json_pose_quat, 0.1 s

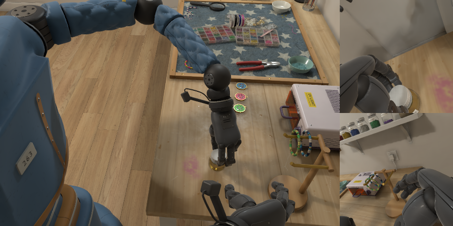R 644 -97 219, -3 82 -57, 100 4 0, 72, tips 17 3 123, 28 91 125, 6 91 125, -13 40 67. L 600 112 55, 0 0 -100, -36 93 0, 35, tips 16 -21 123, 26 -72 125, 6 -72 124, -14 -43 56. Camera 511 -411 742, -7 70 -71, 100 9 -1
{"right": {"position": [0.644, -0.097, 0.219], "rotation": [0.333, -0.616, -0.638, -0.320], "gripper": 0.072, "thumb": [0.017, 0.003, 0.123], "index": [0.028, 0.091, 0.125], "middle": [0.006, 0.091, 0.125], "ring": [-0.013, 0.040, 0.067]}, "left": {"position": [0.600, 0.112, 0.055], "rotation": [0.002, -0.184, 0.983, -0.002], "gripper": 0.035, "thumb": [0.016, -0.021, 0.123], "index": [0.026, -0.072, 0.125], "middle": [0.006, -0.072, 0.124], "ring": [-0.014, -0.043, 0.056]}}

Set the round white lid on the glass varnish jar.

{"right": {"position": [0.643, -0.079, 0.208], "rotation": [0.336, -0.614, -0.639, -0.320], "gripper": 0.071, "thumb": [0.017, 0.002, 0.124], "index": [0.027, 0.090, 0.125]}, "left": {"position": [0.599, 0.114, 0.053], "rotation": [-0.001, -0.184, 0.983, 0.000], "gripper": 0.021, "thumb": [0.017, -0.026, 0.122], "index": [0.025, -0.070, 0.124], "middle": [0.006, -0.069, 0.124]}}
